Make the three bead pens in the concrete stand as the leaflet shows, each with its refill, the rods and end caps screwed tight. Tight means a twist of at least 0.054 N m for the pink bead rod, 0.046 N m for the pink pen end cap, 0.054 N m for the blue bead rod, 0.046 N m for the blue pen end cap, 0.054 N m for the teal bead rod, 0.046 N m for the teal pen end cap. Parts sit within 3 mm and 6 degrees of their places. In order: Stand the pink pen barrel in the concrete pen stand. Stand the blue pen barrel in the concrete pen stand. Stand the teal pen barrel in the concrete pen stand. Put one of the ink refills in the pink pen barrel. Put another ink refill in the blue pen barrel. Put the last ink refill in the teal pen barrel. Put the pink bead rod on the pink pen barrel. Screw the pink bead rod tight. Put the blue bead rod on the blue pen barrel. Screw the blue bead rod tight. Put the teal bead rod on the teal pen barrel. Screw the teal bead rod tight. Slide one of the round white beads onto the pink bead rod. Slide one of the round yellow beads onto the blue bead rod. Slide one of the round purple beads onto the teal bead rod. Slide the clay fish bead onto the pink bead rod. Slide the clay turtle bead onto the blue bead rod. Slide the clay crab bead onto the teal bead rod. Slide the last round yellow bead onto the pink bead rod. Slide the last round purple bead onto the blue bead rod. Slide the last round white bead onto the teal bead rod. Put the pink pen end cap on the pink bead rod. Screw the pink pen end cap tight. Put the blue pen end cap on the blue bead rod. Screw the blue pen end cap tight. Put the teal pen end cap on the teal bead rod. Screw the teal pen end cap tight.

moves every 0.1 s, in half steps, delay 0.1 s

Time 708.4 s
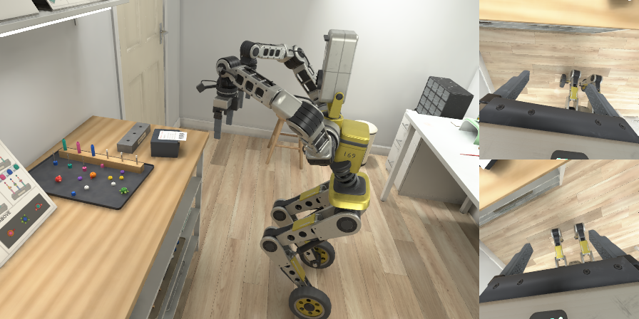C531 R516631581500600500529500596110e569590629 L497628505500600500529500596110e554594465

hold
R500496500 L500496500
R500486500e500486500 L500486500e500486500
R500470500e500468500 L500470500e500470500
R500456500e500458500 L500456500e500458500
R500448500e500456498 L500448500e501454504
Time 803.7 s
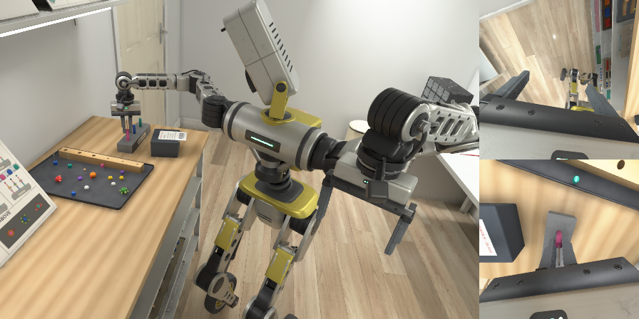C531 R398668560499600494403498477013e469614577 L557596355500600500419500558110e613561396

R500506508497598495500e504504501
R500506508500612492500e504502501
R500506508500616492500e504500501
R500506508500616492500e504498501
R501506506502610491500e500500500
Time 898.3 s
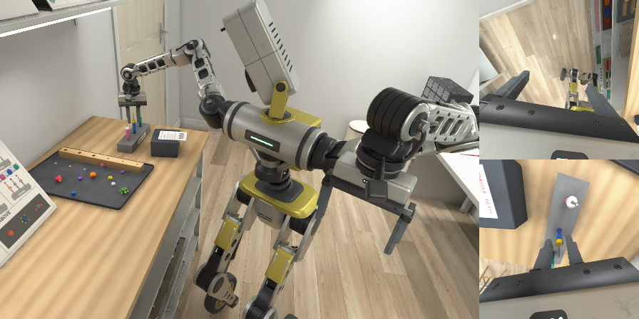C531 R400664577500600500407500463026e466581569 L557596355500600500419500558110e613561396

R500462500
R502436500e516482496
R501420496e519478494
R503430477500502500500
R504454454500504500500
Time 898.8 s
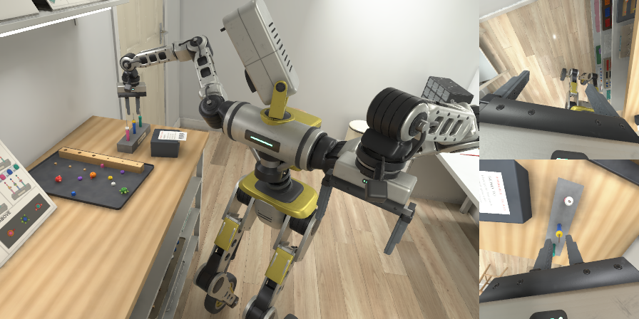C531 R400649576500600500407500464026e470576568 L557596355500600500419500558110e612562396

R506486427500506500500
R508510410500508500500
R508522402498510498500
R508528402498510500500
R508534402500508500500e476492487
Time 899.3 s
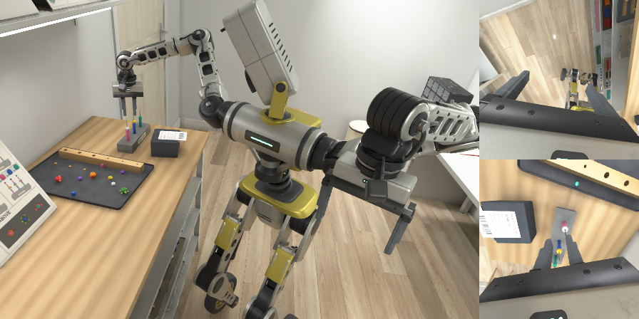C531 R402649555500600500404500470026e469569563 L557596355500600500419500558110e612562396

R509540406500508500500
R508546410498508500500
R507552412498508500500
R507558414500508500500
R507560416500508500500
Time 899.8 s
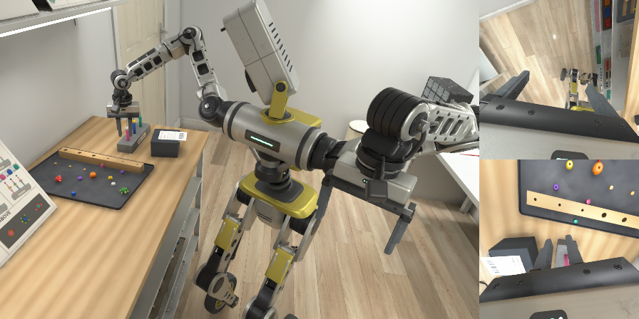C531 R404661530500600500403500478026e457569558 L557596355500600500419500558110e613561396

R508558420498508500500
R506552429498508500500
R504540446500506500500
R504526462500504500500e472522492
R502512481
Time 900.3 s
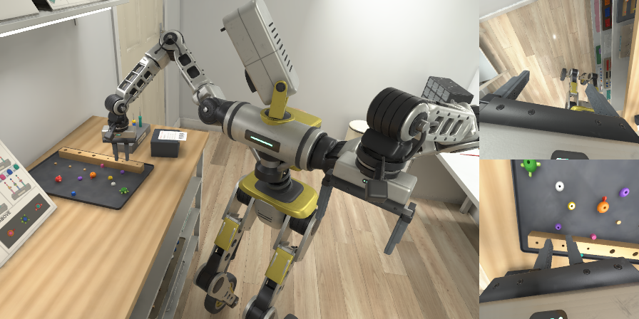C531 R406674512500600501401500484026e445575552 L557596355500600500419500558110e613561396

R501504494
hold
hold
hold
R500514500
R500528500
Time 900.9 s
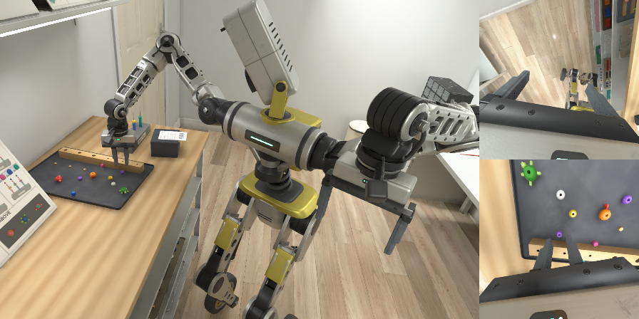C531 R406675510500600500401500484026e444576552 L557596355500600500419500558110e613561396

R500538500
R498536500
R500532500
R500524500
R500512500
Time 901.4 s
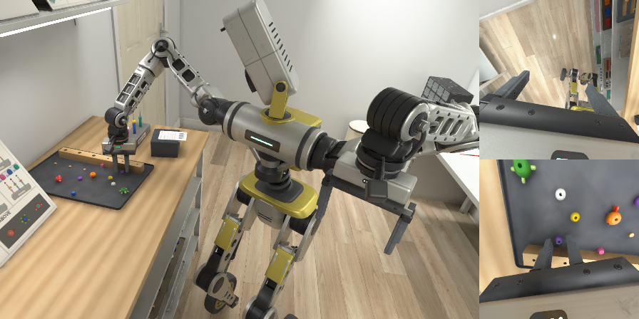C531 R406684510500600500401500484026e439580551 L557596355500600500419500558110e613561396

R500504500
hold
hold
R500500500500500500484
hold
hold
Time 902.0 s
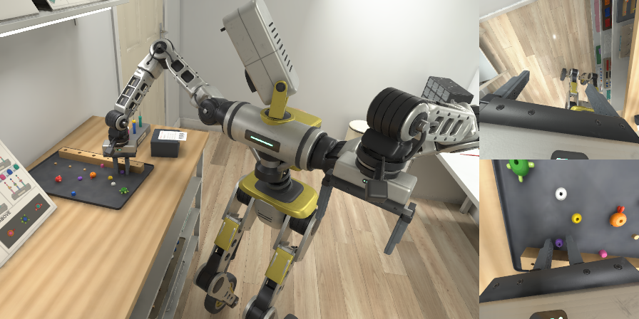C531 R406685510500600500401500484013e439580551 L557596355500600500419500558110e613561396

hold
R500490500
R500472500
R501452506
R504436519
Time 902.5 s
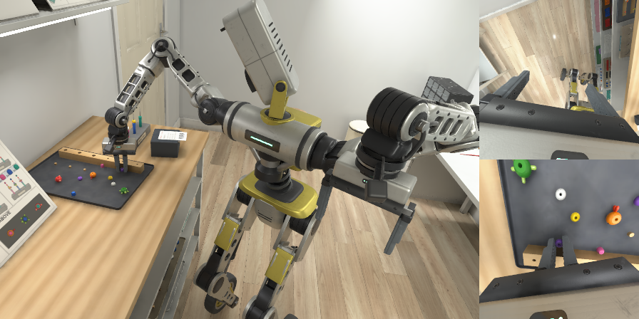C531 R406680511500600500401500484014e442577551 L557596355500600500419500558110e613561396

R507432541
R513438567500502498500
R515446583
R516450589e579478531
R517452591e577486532
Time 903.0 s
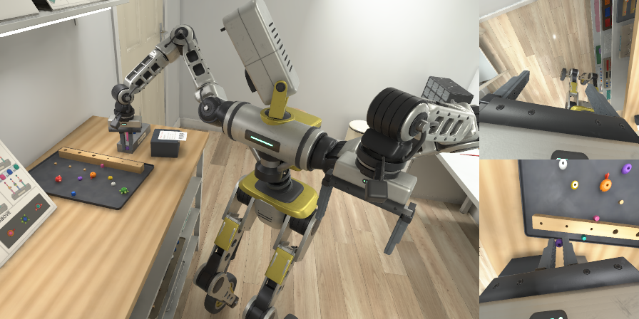C531 R409664528500600500401500485014e460567558 L557596355500600500419500558110e612561396

R515454591
R511456592500502500500
R505460593
R499464595e541512519
R493470596e531526526
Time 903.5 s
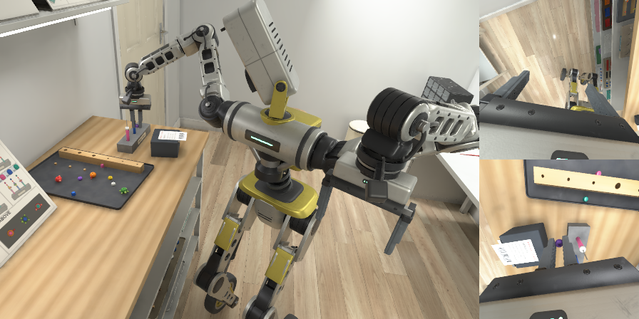C531 R411653553500600499401500486014e476567564 L557596355500600500419500558110e613561396

R487476595e516530525
R482480599502502500500e500526518
R478482599e489524513
R473484598
R472488595
